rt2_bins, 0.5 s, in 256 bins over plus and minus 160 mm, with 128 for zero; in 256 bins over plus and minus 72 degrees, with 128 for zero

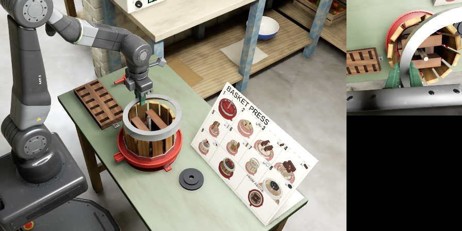R 454 -32 227, 0 0 -100, -3 -100 0, 17. Base. Camera -5 -865 1210, 39 54 -75, 82 -58 1

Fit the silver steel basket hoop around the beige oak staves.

0 128 158 104 127 128 131 255 128 128 128
